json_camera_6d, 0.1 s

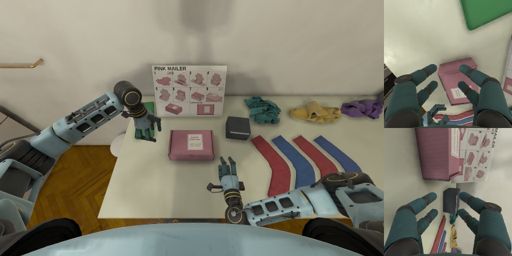R 149 161 619, 1 -60 80, 0 -80 -60, 40, tips 19 -28 131, 19 28 131, -19 28 131, -19 -28 131. L -173 25 608, 14 60 78, 27 -79 56, 40, tips 19 28 131, 19 -28 131, -19 -28 131, -19 28 131. Base. Head 0 54. Camera 1465, 0 -58 -81
{"right": {"position": [0.149, 0.161, 0.619], "rotation": [-1.000, -0.006, 0.003, 0.003, -0.800, -0.599], "gripper": 0.040, "thumb": [0.019, -0.028, 0.131], "index": [0.019, 0.028, 0.131], "middle": [-0.019, 0.028, 0.131], "ring": [-0.019, -0.028, 0.131]}, "left": {"position": [-0.173, 0.025, 0.608], "rotation": [-0.954, -0.131, 0.269, 0.265, -0.786, 0.558], "gripper": 0.040, "thumb": [0.019, 0.028, 0.131], "index": [0.019, -0.028, 0.131], "middle": [-0.019, -0.028, 0.131], "ring": [-0.019, 0.028, 0.131]}, "base": [0.000, 0.000, 0.000], "head": [-0.002, 0.950]}

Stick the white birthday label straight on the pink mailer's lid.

{"done": true}
